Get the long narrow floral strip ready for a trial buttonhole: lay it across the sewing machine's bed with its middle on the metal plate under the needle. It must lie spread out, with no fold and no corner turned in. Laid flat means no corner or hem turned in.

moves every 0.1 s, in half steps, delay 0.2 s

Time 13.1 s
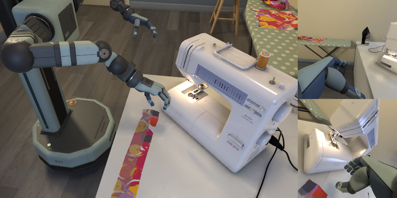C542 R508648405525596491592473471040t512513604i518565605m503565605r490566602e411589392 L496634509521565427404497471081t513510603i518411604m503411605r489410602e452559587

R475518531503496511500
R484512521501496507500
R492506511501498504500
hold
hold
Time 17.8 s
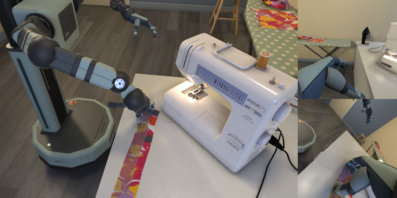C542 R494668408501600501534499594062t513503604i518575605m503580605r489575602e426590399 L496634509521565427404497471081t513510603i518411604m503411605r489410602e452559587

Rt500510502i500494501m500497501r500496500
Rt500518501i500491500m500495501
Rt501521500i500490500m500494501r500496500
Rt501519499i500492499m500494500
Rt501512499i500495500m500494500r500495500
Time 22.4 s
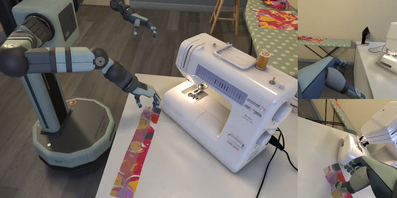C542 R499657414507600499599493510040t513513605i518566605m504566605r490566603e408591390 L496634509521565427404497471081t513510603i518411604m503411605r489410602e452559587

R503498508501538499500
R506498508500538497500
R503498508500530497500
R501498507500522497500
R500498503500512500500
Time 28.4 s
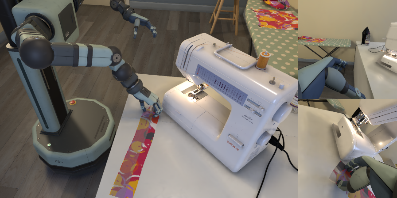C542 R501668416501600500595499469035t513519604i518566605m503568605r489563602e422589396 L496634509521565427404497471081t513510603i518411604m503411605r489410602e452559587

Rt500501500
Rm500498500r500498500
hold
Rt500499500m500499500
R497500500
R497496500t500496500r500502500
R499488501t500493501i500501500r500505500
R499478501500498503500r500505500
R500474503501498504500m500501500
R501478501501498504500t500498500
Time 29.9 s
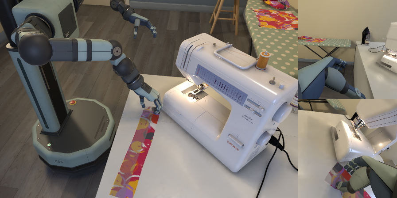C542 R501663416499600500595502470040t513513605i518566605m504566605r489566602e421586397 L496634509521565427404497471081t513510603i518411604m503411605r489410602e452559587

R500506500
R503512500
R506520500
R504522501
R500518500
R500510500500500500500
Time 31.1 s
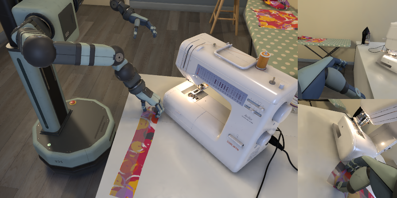C542 R503668415499600500595501470039t513513605i518565605m504565605r489566602e423588398 L496634509521565427404497471081t513510603i518411604m503411605r489410602e452559587

Rt500505500i500494500m500495500r500495500
R496506501i500496499m500499499r500495500
Rt500506499i500494499m500498500r500494500
Ri500495499m500498500r500494500
hold
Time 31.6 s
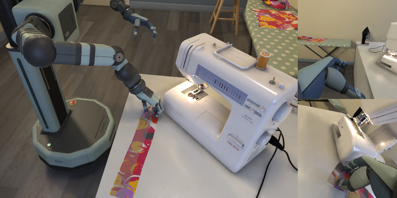C542 R503668416499600500595501470028t513519605i517560605m504560605r489559602e423588398 L496634509521565427404497471081t513510603i518411604m503411605r489410602e452559587

Rt500503500i500497500m500498500r500497500
Rt500503500i500497500
Rm500498500
Rr500498500
Rt500500499m500498500r500498500
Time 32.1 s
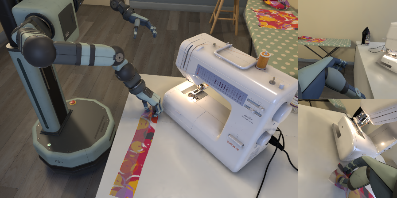C542 R503668416499600500595501470018t513526604i517555605m504558605r489553602e424588398 L496634509521565427404497471081t513510603i518411604m503411605r489410602e452559587

Rt500499500r500498500
Rt500501500i500499500
Rt500502500i500498500m500499500
hold
Rt500502500i500498500m500499500r500499500
Rt500502500i500498500m500499500
Rm500499500r500498500
Rt500502499i500498500m500498500
hold
Rr500499500
Ri500499500
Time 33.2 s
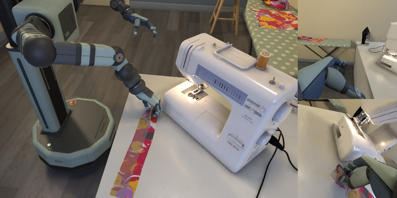C542 R503668416499600500595501470009t513530603i517550605m504553605r489549602e424588398 L496634509521565427404497471081t513510603i518411604m503411605r489410602e452559587

hold
R496502501
R496500501
hold
R497498500t500501500
hold
hold
Rm500499500r500499500
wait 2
R499496501t500504499i500497499m500499500
Rt500506499i500496499m500498500
hold
R497496503t500504499i500497499m500498499r500499500
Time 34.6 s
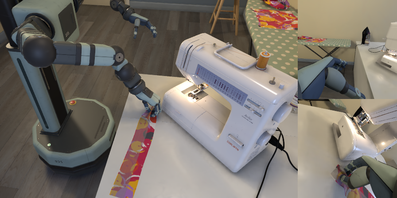C542 R502668415498600500595502470005t513532603i517549604m504551605r489547602e423588398 L496634509521565427404497471081t513510603i518411604m503411605r489410602e452559587

Rt500504498m500498499r500498500
R499496501i500497499
Rt500504499
hold
hold
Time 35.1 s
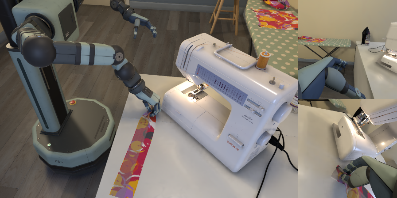C542 R502667415498600500595502470000t513535602i517546604m504549604r489545602e423588398 L496634509521565427404497471081t513510603i518411604m503411605r489410602e452559587

Ri500496499m500498500
hold
Rr500499500
Rt501505498
hold
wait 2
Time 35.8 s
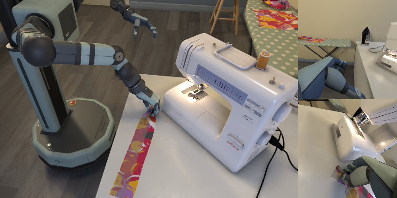C542 R502667415498600500595502470000t513535603i518546604m504549605r489545602e423588398 L496634509521565427404497471081t513510603i518411604m503411605r489410602e452559587

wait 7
R497490503500498497500
R497480503500496494500t500503499
R496466504497496492500i500497499
R494458503496496487500t500502500
R503452497494496483500i500498500m500499500
R513454487494498480500
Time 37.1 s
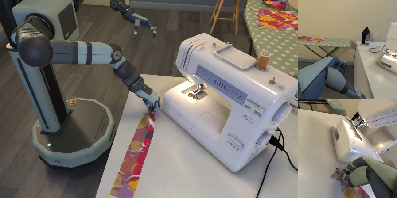C542 R502664416502600500596499472000t513535602i518546604m504549604r489544602e421587397 L496634509521565427404497471081t513510603i518411604m503411605r489410602e452559587

R527456473493502479500i499497499r500499500
R542460460492506477500m500498500r500498500
R552464451492510477500
R555466448493510476500
R557464446492510475500t501503499e511514500
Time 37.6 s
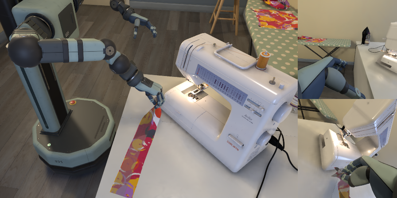C542 R508652410519598494594480472000t513535603i517546605m504548605r489543602e416586394 L496634509521565427404497471081t513510603i518411604m503411605r489410602e452559587

R557464446492510475500
R554466449493510476500
R548470455492510477500t501502499
R537476466493508482500
R524482479496504487500i500498500
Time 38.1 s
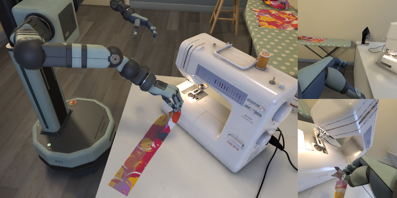C542 R524643395538591484585459466000t513534603i517546604m504548605r489542602e419589395 L496634509521565427404497471081t513510603i518411604m503411605r489410602e452559586

R513490490t501503499
Ri500497499
hold
Ri500498499
hold
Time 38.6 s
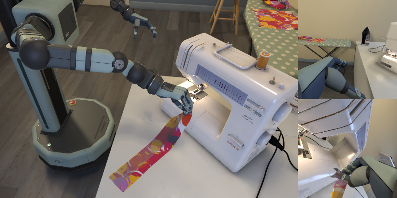C542 R530640389546587479579450465000t513534603i517545605m504547605r489542602e421589396 L496634509521565427404497471081t513510603i518411604m503411605r489410602e452559586

hold
R494498511499502496500
R489500525497502494500
R484504544494504489500
R479508558492506486500
R474510568492506483500
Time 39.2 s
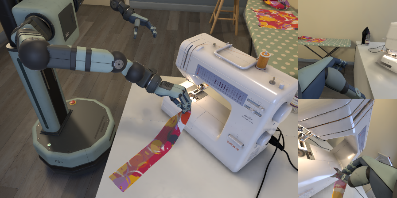C542 R529640392548585478577447464000t513534603i517545605m504547605r489542602e421589396 L496634509521565427404497471081t513510603i518411604m503411605r489410602e452559587

R474510571492506483500
R476510572490506482500e527512513
R480510574490506482500
R487512572490508482500
R496510569490508482500
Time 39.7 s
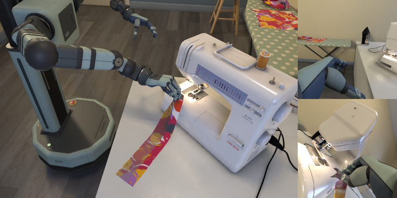C542 R524643410559574468566433465000t513534603i517545605m504547605r489542602e424591397 L496634509521565427404497471081t513510603i518411604m503411605r489410602e452559587

R504512566490510482500
R513510564490510482500
R521508561493512484500
R528504557494512489500
R537504551496512493500
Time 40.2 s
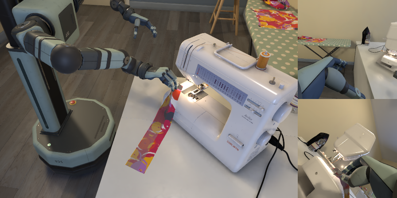C542 R525645426566561457551421467000t513534603i517545605m504547605r489542602e437599405 L496634509521565427404497471081t513510603i518411604m503411605r489410602e452559587

R545500545497510497500
R548500542499508499500
R549500541500506500500
R549500541500504500500
R549500538
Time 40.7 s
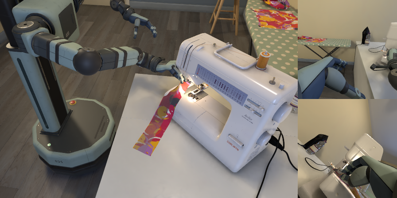C542 R536646438564557449545418464000t513534603i517545605m504547605r489542602e449610418 L496634509521565427404497471081t513510603i518411604m503411605r489410602e452559587

R548504534503500503500
R547508530507500507500
R545514526510500510500
R542518523511498514500
R541518516513498516500
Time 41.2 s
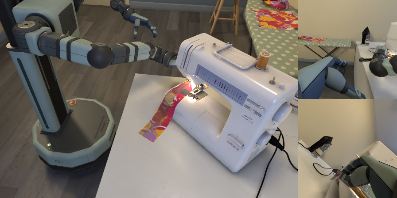C542 R550648447561561449547421461000t513534603i517545605m504547605r489542602e456614432 L496634509521565427404497471081t513510603i518411604m503411605r489410602e452559587

R540516509514500517500
R538512499516500518500
R535508490516498518500
R533506484517496514500
R530506484517494509500
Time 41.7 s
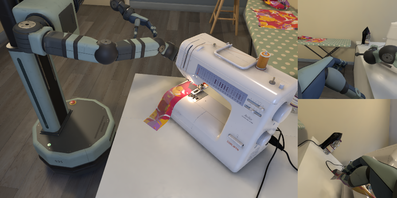C542 R561653449551575458558434452000t513534603i517545605m504547605r489542602e459618444 L496634509521565427404497471081t513510603i518411604m503411605r489410602e452559587

R527508487516490499500
R523512492517486492500
R516516490513488490500
R507520490508492492500
R501524493
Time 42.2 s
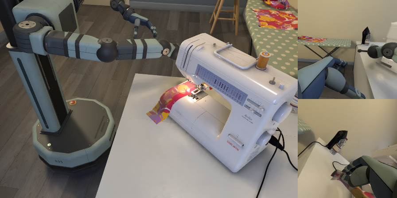C542 R569656447552581474563443448000t513534603i517545605m504547605r489542602e460618448 L496634509521565427404497471081t513510603i518411604m503411605r489410602e452559587

R496524493
R494518494501500499500
R496512496
hold
hold
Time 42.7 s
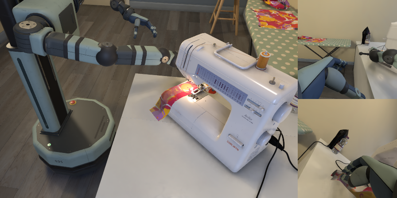C542 R569662445555580477563442448000t513534603i517545605m504547605r489542602e459621447 L496634509521565427404497471081t513510603i518411604m503411605r489410602e452559587

R496498499
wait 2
Rt500498500i500503500m500503500r500505501
Rt500489501i500511501m500511500r500510501
Rt500482502i500517501m500515501r500519500
Rt500484501m500513500
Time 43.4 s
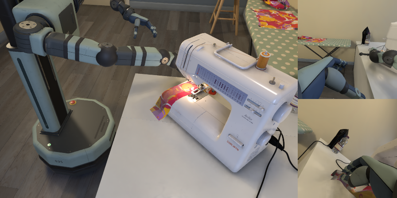C542 R569663445555580477563442448000t513534603i517546605m504547605r489543602e459622447 L496634509521565427404497471081t513510603i518411604m503411605r489410602e452559587

hold
Rr500505500
hold
hold
hold
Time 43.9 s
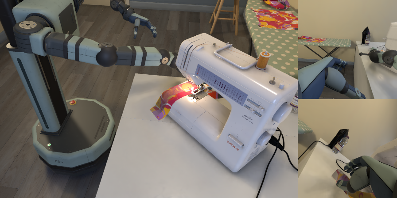C542 R569663445555580477563442448034t513516604i518563606m504563605r489562602e459622447 L496634509521565427404497471081t513510603i518411604m503411605r489410602e452559587

hold
hold
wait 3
R496496501
R496494501
R494484506500504500500
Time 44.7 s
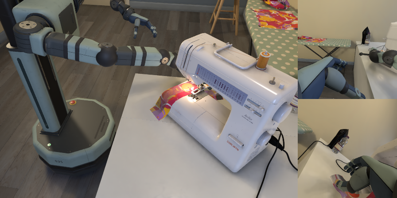C542 R569663445555580477563442448035t513516604i518563606m504563605r489563602e459622447 L496634509521565427404497471081t513510603i518411604m503411605r489410602e452559587

R492472511500506500500
R489458520499508501500
R487448524499510504500
R480440537497508508500e504476521
R472434545496506513500e504472518
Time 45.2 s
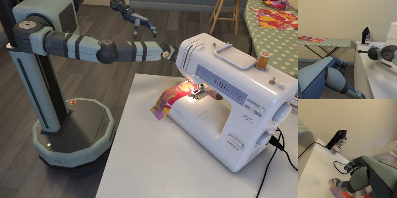C542 R568656447553581474561442445035t513516604i518563606m504563605r489563602e460619448 L496634509521565427404497471081t513510603i518411604m503411605r489410602e452559587

R463430551494504517500e503468523
R458428554493500518500e504468521
R445432549494496514500
R435436540497494508500
R428438530499492504500
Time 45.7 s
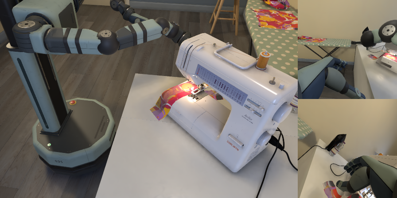C542 R560640460542586469566448446035t513516604i518563606m504563605r489563602e461612452 L496634509521565427404497471081t513510603i518411604m503411605r489410602e452559587

R431444524500492503500
R446458517500494500500
R463474511500496500500
R480488506
hold
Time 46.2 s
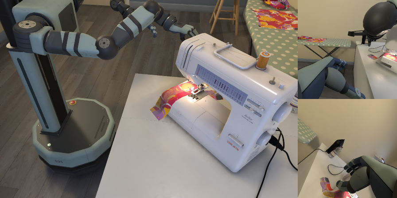C542 R545626468542586471571449451035t513516604i518563606m504563605r489563602e460615448 L496634509521565427404497471081t513510603i518411604m503411605r489410602e452559587

hold
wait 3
R496498499
R494498497
hold
hold
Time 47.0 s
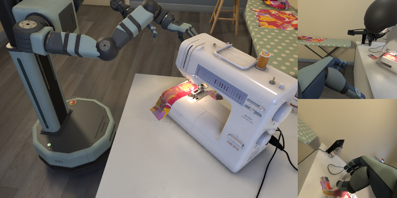C542 R543625468541586471571450451035t513516604i518563606m504563605r489563602e460617448 L496634509521565427404497471081t513510603i518411604m503411605r489410602e452559586

hold
Rt504501501i500504500
Rt524513499i501519499m500511503r500504501
Rt541531488i503537492m500533501r499521500
Rt540548473i504545483m500550491r498537495
Rt518555463i504538478m500551480r496548483
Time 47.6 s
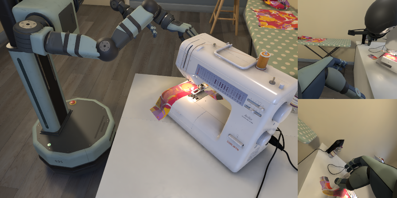C542 R543625468541587471571450451038t527521605i518574606m503570607r489566603e460617448 L496634509521565427404497471081t513510603i518411604m503411605r489410602e452559586

Rt496545467i502521484m500533481r497537481
Rt487526481i501509491
Rt492510493i500504496m500505494r499508492
Rt494504498r500503496
R492500500501498501500t496502500
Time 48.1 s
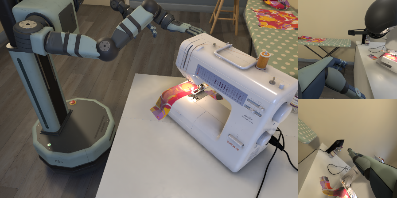C542 R543625468541587471571450451026t551584564i522619583m503627588r485619585e460617448 L496634509521565427404497471081t513510603i518411604m503411605r489410602e452559586

R479502499503498503500t497502500e496532499
R469506497504496504500i500500499e492552500
R467508496504496507500e489558503
R467506496504498507500i500500499e483562489
R465508496504498507500e477562477
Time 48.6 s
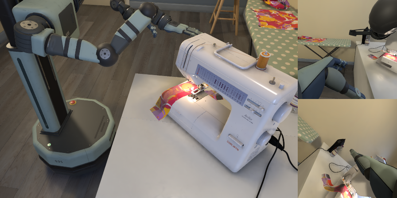C542 R539627468540588474574453452024t547587563i522620582m503628586r485621582e459623448 L496634509521565427404497471081t513510603i518411604m503411605r489410602e452559587

R462510493504496507500e477554477
R451518487507494510500e472560477
R438530480508494514500e465566473
R435542469508496517500e459564467
R439548462508498517500e458552463
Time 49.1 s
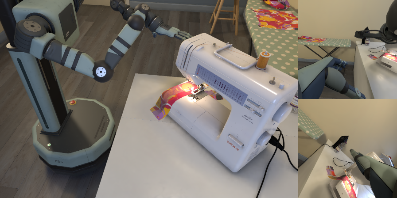C542 R528630467533592481579462452025t547587563i522620581m503628586r485621582e454639445 L496634509521565427404497471081t513510603i518411604m503411605r489410602e452559587

R446552458508500514500e458544463
R453552459508502514500e459538465
R469546458507502513500e466528466
R484540459504502510500e473518470
R499534459503504506500e480510477
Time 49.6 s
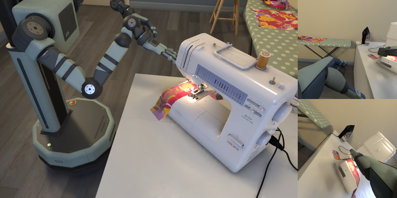C542 R514644457520597489584477451025t547587563i522620581m503628586r485621582e442653435 L496634509521565427404497471081t513510603i518411604m503411605r489410602e452559587

R509528463501506504500e486504483
R509520472e492502489
R506512480501502501500e494502494
R501506490
hold
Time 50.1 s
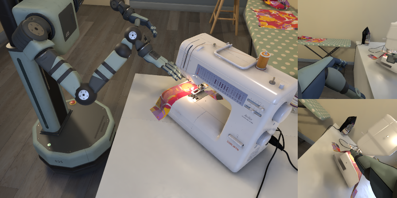C542 R514651448515598490583482448025t547587563i522620581m503628586r485621582e437656430 L496634509521565427404497471081t513510603i518411604m503411605r489410602e452559587

hold
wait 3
R500498503
hold
hold
hold
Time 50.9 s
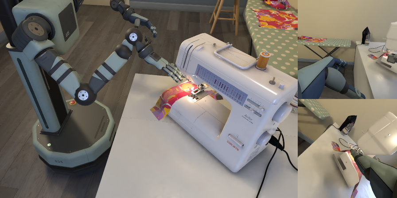C542 R515652447515598491583482447025t547587563i522620581m503628586r485621582e437656429 L496634509521565427404497471081t513510603i518411604m503411605r489410602e452559587

R499502499
R499506499
R500512497e497498492
R500514497
R500516497
R500516497
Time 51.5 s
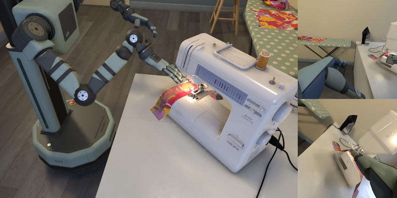C542 R515654447515598491583482447025t547587563i522620581m503628586r485621582e436656429 L496634509521565427404497471081t513510603i518411604m503411605r489410602e452559587

R500514497e497500494
R499508499e500496494
R499504501
R499500501
hold
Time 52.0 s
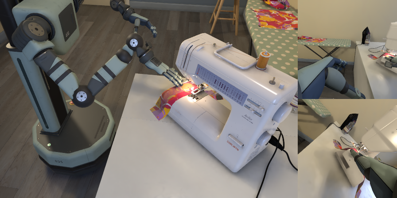C542 R515657446515598491583482447025t547587563i522620581m503628586r485621582e435657427 L496634509521565427404497471081t513510603i518411604m503411605r489410602e452559587

hold
R499500499
R499502499
R501504496
R504504493
R507502490m501499501
R507500487m501499502
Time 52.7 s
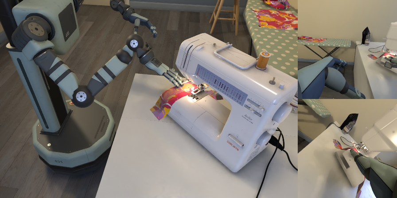C542 R516658446515598490583482447025t547587563i522620581m503630584r485621582e435657427 L496634509521565427404497471081t513510603i518411604m503411605r489410602e452559587

R509500486
R509500486m500498503
R509500486
R507500487m499497504
R507500490
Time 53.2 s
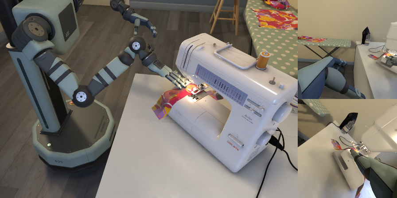C542 R518658442515598490583482447026t547587563i522620581m504630584r485622582e435657427 L496634509521565427404497471081t513510603i518411604m503411605r489410602e452559587

R504500493
R501500496m499496504
hold
Rm499495504
Rm499497503
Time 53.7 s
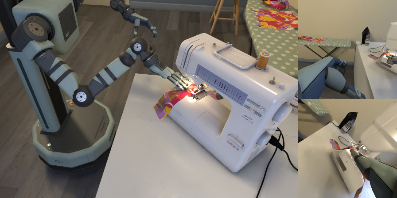C542 R520658440516598490583482448025t547587563i522620581m504630585r485622582e435657428 L496634509521565427404497471081t513510603i518411604m503411605r489410602e452559587

hold
R496500499m500496504
R492500497m500497504
R489500494m500496504
R487502493m499496505
R487500493
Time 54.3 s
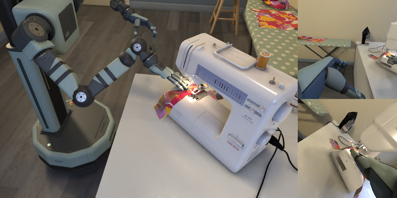C542 R519658440516598490583482448025t547587563i522620581m504629585r485622582e435658428 L496634509521565427404497471081t513510603i518411604m503411605r489410602e452559587

hold
R499502501
R506502506
R508502508m499496504
R511502508
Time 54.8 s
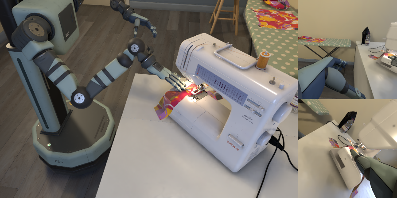C542 R517658439516598490583482448025t547587563i522620581m504629585r485622582e434658427 L496634509521565427404497471081t513510603i518411604m503411605r489410602e452559587

R510502510
R507500507
R503500506m502496505
R500502503
hold
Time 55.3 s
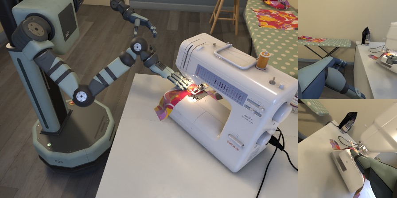C542 R520658441516598490583481447025t547587563i522620581m502629585r485622582e436657428 L496634509521565427404497471081t513510603i518411604m503411605r489410602e452559587

Rm502496504
Rm502497503
R496502504
R494502508m502496504
R492502511
R487500513
R486500514
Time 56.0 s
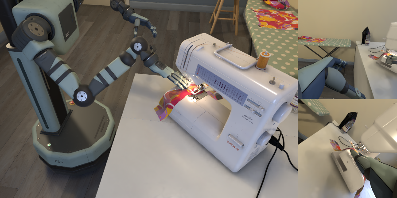C542 R520658441516598490583482447025t547587563i522620581m504629585r485622582e436657428 L496634509521565427404497471081t513510603i518411604m503411605r489410602e452559587

R484502516
R487502516m500496505
R489500514
R490498510
R492494506500500500500
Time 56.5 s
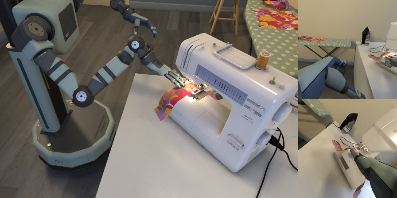C542 R517658445516598490583481447025t547587563i522620581m505629585r485622582e435657427 L496634509521565427404497471081t513510603i518411604m503411605r489410602e452559587

R490484504497500497500m500496504
R490476504496500493500m499496504
R489476506492498486500m499500500
R486484506486498477500m499503497
R486492506483496472500m500503496
